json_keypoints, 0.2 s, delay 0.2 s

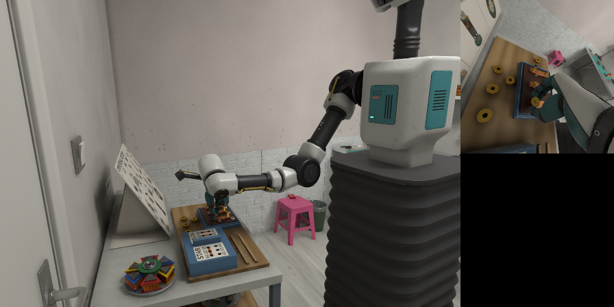R 479 -312 60, 1 0 -100, -53 -85 0, 19, tips 14 30 124, 24 64 125, 6 64 125, -10 43 56, -22 42 51. Base. Camera 832 555 493, -43 -88 -23, -90 44 -3
{"arm": {"points": [478.3, -312.2, 179.6, 489.5, -296.0, 59.6, 468.8, -329.0, 59.6], "thumb": [14.2, 30.0, 124.3], "index": [23.7, 64.2, 125.4], "middle": [6.2, 63.8, 125.4], "ring": [-9.9, 42.6, 56.3], "little": [-21.7, 41.5, 51.2]}, "base": [0.0, 0.0, 0.000]}

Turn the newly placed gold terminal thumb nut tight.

{"arm": {"points": [478.5, -312.3, 182.4, 485.1, -285.0, 62.5, 473.0, -339.2, 62.4], "thumb": [15.3, 21.9, 124.3], "index": [23.7, 72.3, 125.4], "middle": [6.3, 71.2, 125.3], "ring": [-9.8, 40.0, 60.9], "little": [-21.7, 40.5, 54.3]}, "base": [0.1, 0.2, 0.000]}
